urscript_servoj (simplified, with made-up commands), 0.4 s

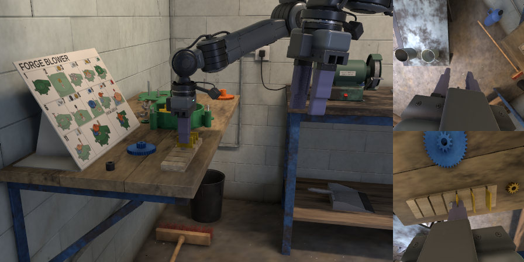R joints -9 -2 -12 87 18 -78 24, 360 -176 895, 0 0 -100, -49 -87 0, 2. L joints -34 7 -7 134 11 -93 4, 260 243 1072, 12 1 -99, 9 -100 0, 39. Torso joints 702. Base. Camera 631 791 1217, -29 -91 -29, -95 30 0
right: servoj([-0.1532, -0.0348, -0.2068, 1.5160, 0.3078, -1.3614, 0.4128])
right: rq_move(250)
left: servoj([-0.5921, 0.1293, -0.1144, 2.3446, 0.1939, -1.6245, 0.0633])
left: rq_move(149)
set_torso([0.702])
set_base([0.000, 0.000, 0.0000])

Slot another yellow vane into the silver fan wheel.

right: servoj([-0.2069, -0.0028, -0.1426, 1.7077, 0.4117, -1.4954, 0.4864])
right: rq_move(255)
set_base([0.000, 0.000, 0.0002])
